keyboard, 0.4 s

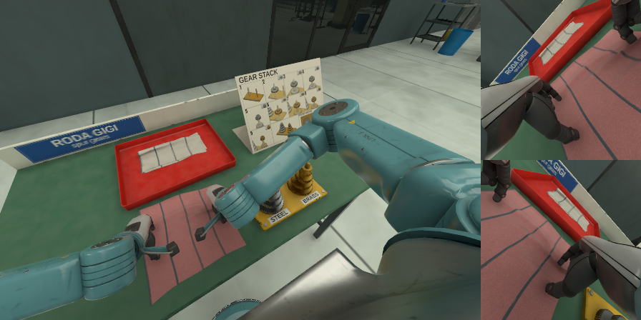R -66 508 254, 1 100 -1, -45 1 89, 28, tips 15 14 124, 16 72 125, 6 43 69. L -240 508 166, 0 100 0, 45 0 -89, 47, tips 15 -4 124, 15 -88 125, 6 -43 75. Base. Camera 522, 0 73 68, 100 0 0

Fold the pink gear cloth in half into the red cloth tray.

R> r1 x28 thumb 1 11 -1 index 2 -11 -1 middle 0 0 -5 L> d1 s1 x16 thumb 0 -1 0 index 0 -4 0
